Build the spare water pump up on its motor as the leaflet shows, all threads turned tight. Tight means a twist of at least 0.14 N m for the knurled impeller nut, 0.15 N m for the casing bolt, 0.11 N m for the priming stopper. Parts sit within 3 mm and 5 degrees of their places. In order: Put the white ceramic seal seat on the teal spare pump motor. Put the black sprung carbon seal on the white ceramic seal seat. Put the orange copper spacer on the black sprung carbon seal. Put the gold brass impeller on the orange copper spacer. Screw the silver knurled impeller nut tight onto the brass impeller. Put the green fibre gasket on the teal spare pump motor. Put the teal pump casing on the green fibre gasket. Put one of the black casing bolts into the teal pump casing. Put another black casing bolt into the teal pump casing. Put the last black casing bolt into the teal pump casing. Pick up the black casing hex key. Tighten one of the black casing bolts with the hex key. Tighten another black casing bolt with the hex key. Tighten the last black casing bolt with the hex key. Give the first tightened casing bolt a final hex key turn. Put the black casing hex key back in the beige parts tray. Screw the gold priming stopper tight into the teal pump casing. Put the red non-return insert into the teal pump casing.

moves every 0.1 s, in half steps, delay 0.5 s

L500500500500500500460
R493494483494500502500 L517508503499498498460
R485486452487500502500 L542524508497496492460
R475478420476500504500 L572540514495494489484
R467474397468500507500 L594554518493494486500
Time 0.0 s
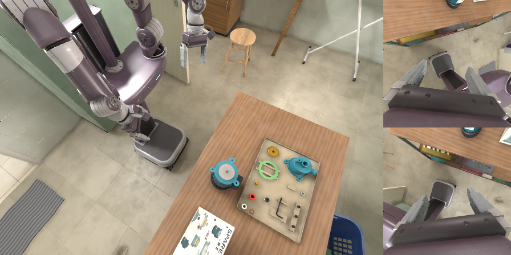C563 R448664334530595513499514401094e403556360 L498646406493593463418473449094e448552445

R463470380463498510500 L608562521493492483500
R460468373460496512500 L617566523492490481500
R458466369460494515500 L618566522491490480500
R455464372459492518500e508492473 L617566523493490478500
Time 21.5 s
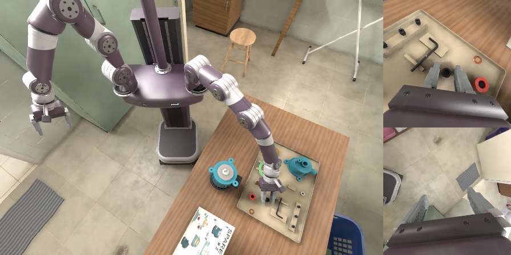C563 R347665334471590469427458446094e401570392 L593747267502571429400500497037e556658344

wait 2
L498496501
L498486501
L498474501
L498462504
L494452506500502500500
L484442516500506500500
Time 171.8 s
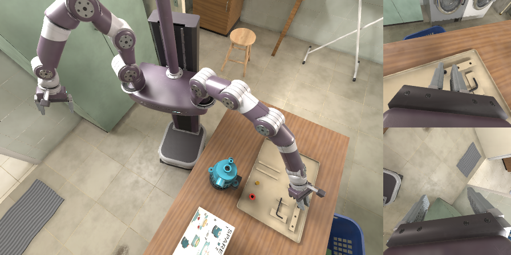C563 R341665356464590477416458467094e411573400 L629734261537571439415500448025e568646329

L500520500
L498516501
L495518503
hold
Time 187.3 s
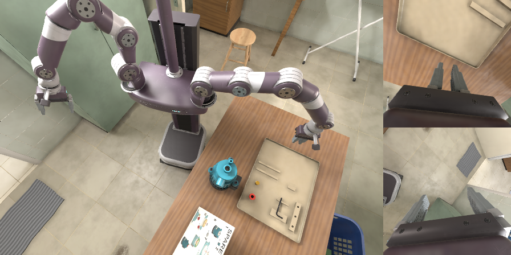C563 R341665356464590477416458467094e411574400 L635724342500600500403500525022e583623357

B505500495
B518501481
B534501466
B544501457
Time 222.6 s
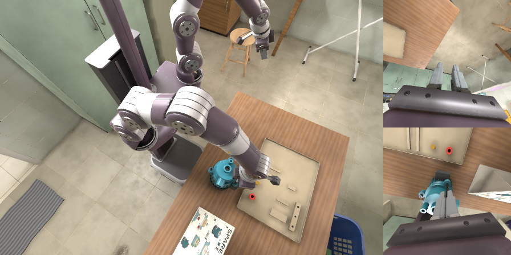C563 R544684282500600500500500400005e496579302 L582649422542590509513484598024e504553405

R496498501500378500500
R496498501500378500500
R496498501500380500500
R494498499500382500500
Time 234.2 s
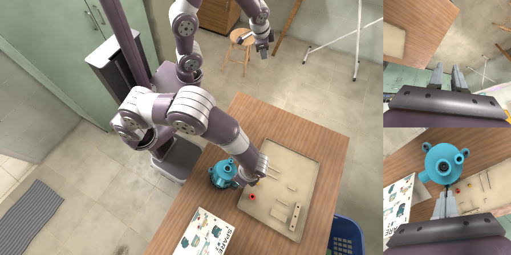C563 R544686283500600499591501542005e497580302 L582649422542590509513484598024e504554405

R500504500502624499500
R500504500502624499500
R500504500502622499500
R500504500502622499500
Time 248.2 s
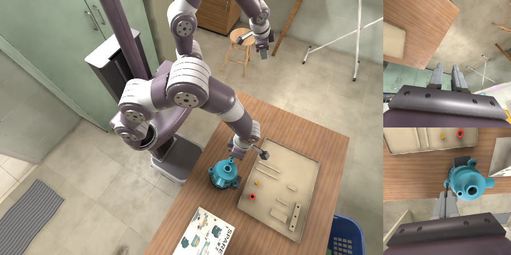C563 R542683309500600500459500409005e496573316 L582649422542590509513484598024e503554405

R496508501
R496510501
R496508501
R497508499
R497510499
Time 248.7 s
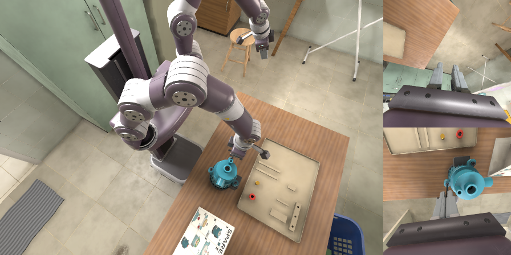C563 R542682309500600500459500409005e495573316 L582649422542590509513484598024e503554405

hold
hold
R496502498500546500500
R496502498502592499500
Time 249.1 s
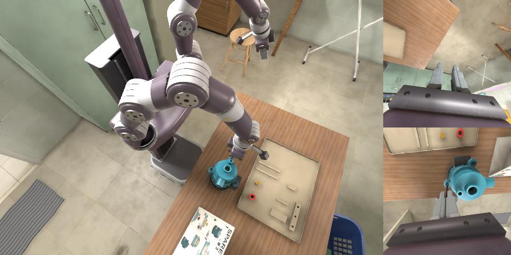C563 R542685309500600500459500409005e496574316 L582649422542590509513484598024e503554405

R496502498502614499500
R496502498501616502500
R497502499501616502500
R496502501501614502500
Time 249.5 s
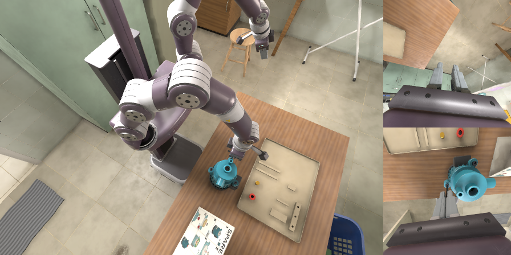C563 R542685309500600500456500410005e497574315 L582649422542590509513484598024e503554405

R496502501500614500500
R496502501502616499500
R496502501503616501500
R496502501503616501500
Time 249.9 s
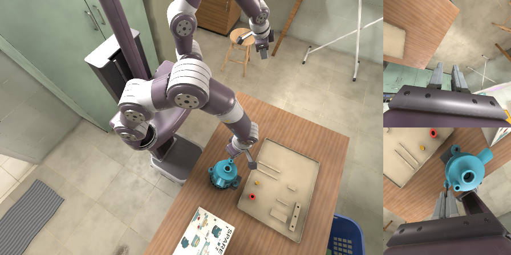C563 R541686309500600500402500479005e497574315 L582649422542590509513484598024e503554405

R498502501501616502500
R498502501501614502500
R498502501502614499500
R497502502502616499500
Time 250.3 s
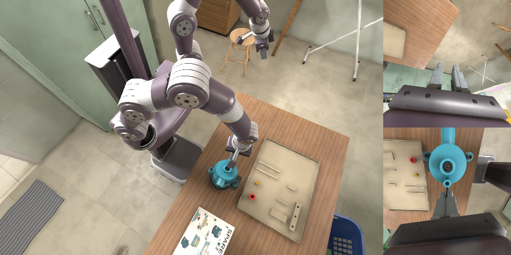C563 R541686309501600499413501549005e496574315 L582649422542590509513484598024e503554405

R498502501502616499500
R498502501502616499500
R498502501502614499500
R500502500502614499500
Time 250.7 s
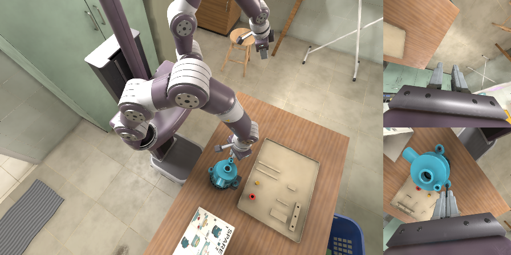C563 R541686309500600499477500597005e496574316 L582649422542590509513484598024e503554405

R500502500502616499500
R500502500502616499500
R500502500500616500500
R500502500500614500500
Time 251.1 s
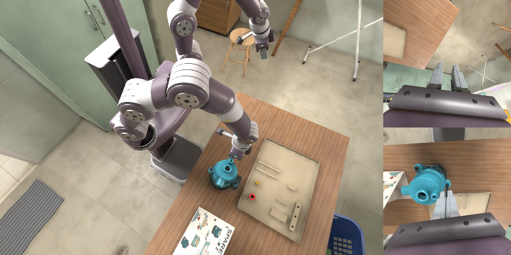C563 R541686310500600500565500576005e496574316 L582649422542590509513484598024e503554405

R499502498502616499500
R499502498502618499500
R499502498502616499500
R499502498500616500500
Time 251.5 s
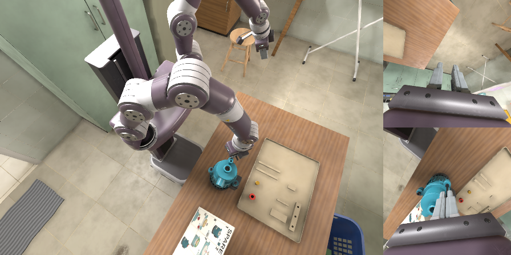C563 R541686310500600500599500514005e497574316 L582649422542590509513484598024e503554405

R499502498500614500500
R499502498500608500500
R497502499500570500500
R497502499500528500500
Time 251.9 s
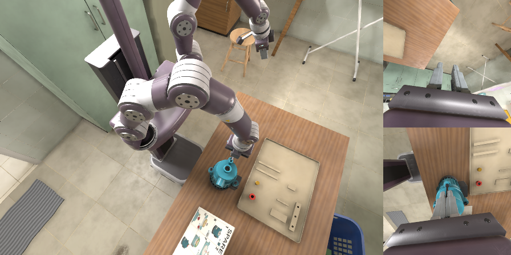C563 R541686309500600500577500436005e497575315 L582649422542590509513484598024e503554405

hold
hold
R497494499500494500500
R497486499500480500500
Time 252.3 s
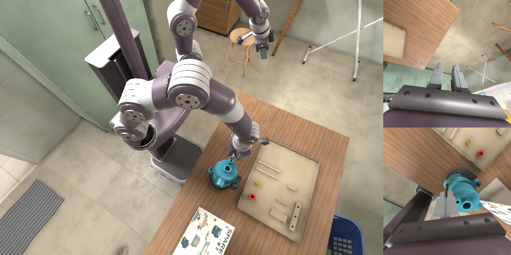C563 R542686309500600500510500401005e497575315 L582649422542590509513484598024e503554405

R497480499500442500500
R496482501500404500500
R496490501500384500500
R497496502500380500500
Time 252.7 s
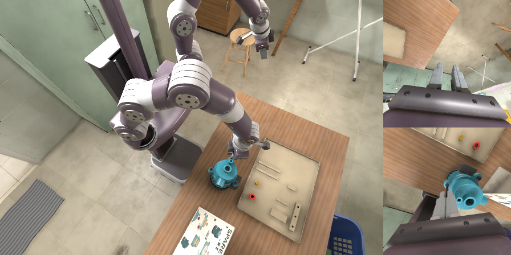C563 R542686309500600500506500400005e497575316 L582649422542590509513484598024e503554405

R498498501500382500500
R497498499500380500500
R494498499500378500500
R494498499500380500500
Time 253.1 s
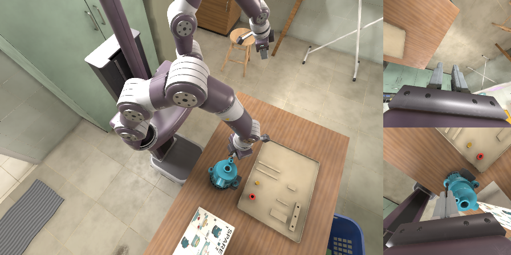C563 R541683309500600500562500421005e495573316 L582649422542590509513484598024e503554405

R497498499500380500500
R497498499500380500500
R496500498500378500500
R496498498500380500500
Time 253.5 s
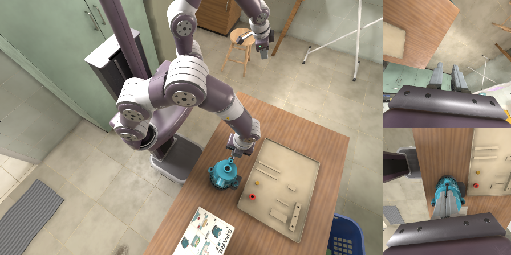C563 R541683310500600500599500485005e495573316 L582649422542590509513484598024e503554405

R496498498500382500500
R497498499499380498500
R497498499499378498500
R497498499500380500500
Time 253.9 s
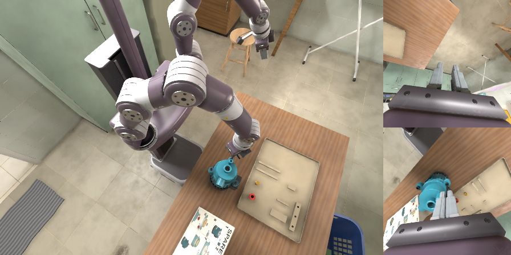C563 R541683309500600500567500574005e495573316 L582649422542590509513484598024e503554405

R498498497500378500500
R498500497499380498500
R499498498499380498500
R499498498499380498500
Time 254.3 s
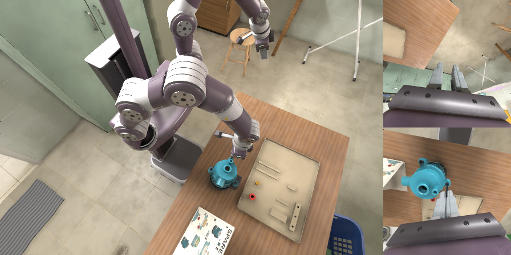C563 R541683309500600500487500599005e494573316 L582649422542590509513484598024e503554405

R499498498500380500500
R497500499498380501500
R498498501499378498500
R498498501499386498500
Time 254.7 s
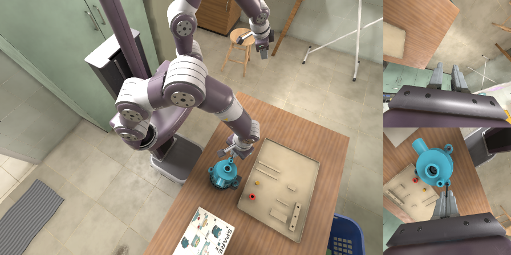C563 R541683309500600500422500562005e494573316 L582649422542590509513484598024e503554405

R497498499499428498500
R497498499500472500500
hold
hold
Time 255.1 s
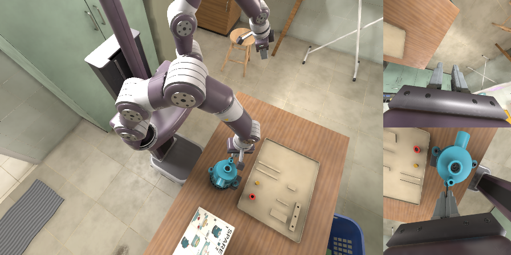C563 R541683309500600500405500470005e495573316 L582649422542590509513484598024e503554405

R497506499
R497510499
R497510499
R500508500
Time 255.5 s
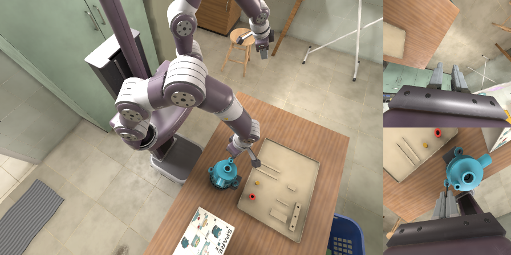C563 R541682309500600500419500441005e495573316 L582649422542590509513484598024e503554405

R498510501
R497510499500506500500
R497504499502548499500
R496504498502594499500
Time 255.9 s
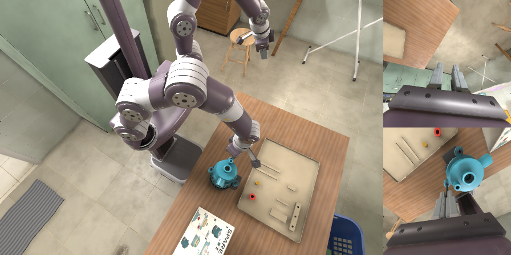C563 R541684309500600500419500441005e496574315 L582649422542590509513484598024e503554405

R496504501500618500500
R496504501501622502500
R496504501503622501500
R496504501503622501500
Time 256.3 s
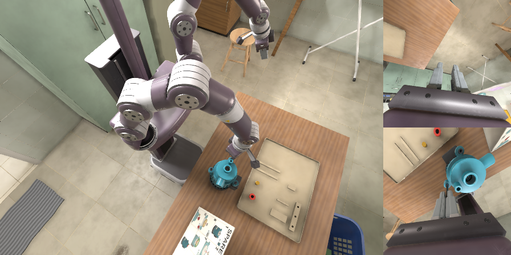C563 R542686309500600500416500445005e496575315 L582649422542590509513484598024e503554405

R497504502503624501500
R497504502503622501500
R498504501502624499500
R498504501502624499500
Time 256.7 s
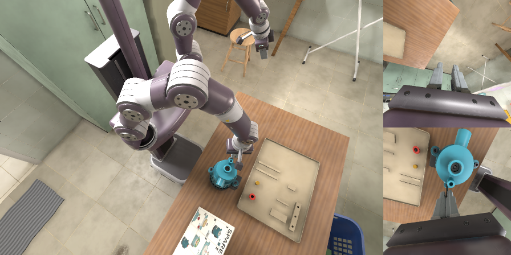C563 R541686309500600499406501535005e496575315 L582649422542590509513484598024e504554405

R499504503502622499500e509498499 Le500502500
R499504503502624499500
R500504500502624499500
R500504500502624499500
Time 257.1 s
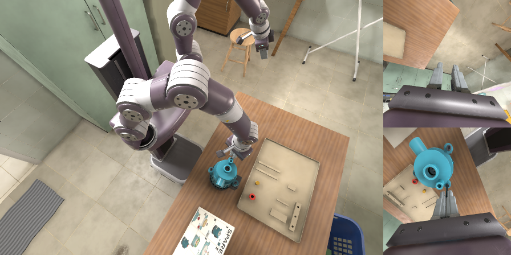C563 R541686309500600500457500591005e496575316 L582649422542590509513484598024e503554405

R500504500502622499500
R500504500502624499500
R500504500502624499500
R500504500502622499500
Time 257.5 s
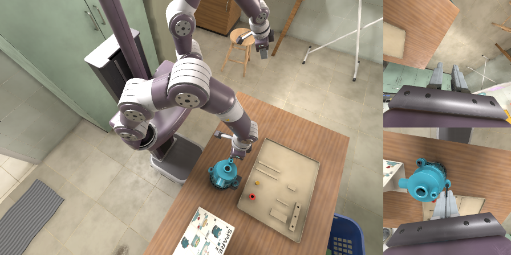C563 R541686310500600499543501590005e497574316 L582649422542590509513484598024e503554405

R499504498502622499500
R499504498502622499500
R499504498502624499500
R499504498500622500500
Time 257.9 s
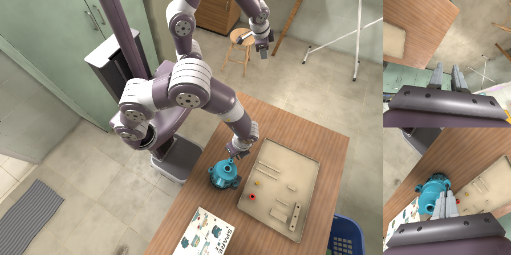C563 R541686310500600500599500513005e497575316 L582649422542590509513484598024e503554405

R499504498500624500500
R499504498500614500500
R499504498502572499500
R499504498502530499500
